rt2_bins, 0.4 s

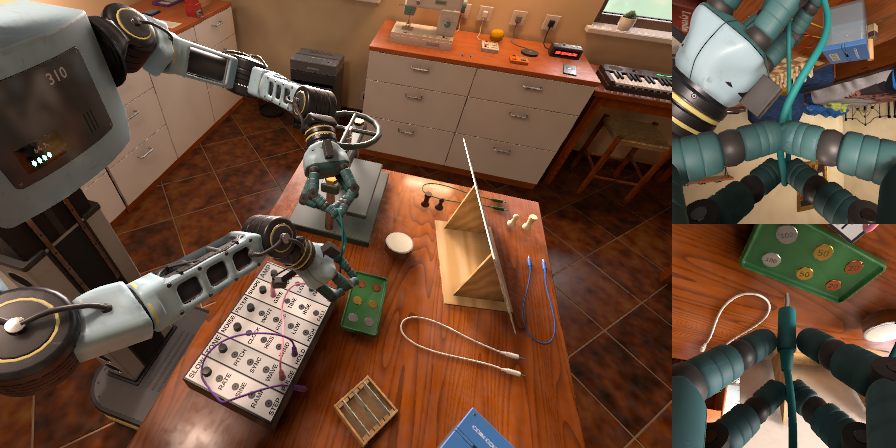R 593 60 932, 55 32 -77, -51 86 -1, 10, tips 18 -12 131, 19 15 131, -19 7 132, -19 -6 132. L 554 95 1083, 44 -75 -50, 86 51 0, 0, tips 19 3 110, 19 -7 110, -19 -7 129, -19 7 129. Base. Camera 658 -337 1520, -16 67 -72, 96 28 5

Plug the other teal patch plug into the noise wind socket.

0 87 76 132 132 126 126 255 128 149 116 128 98 109 128 102 105 128 154 105 89 81 116 128 128 128 255 128 128 128 128 128 128 128 128 128 128 128 128 128 128 128
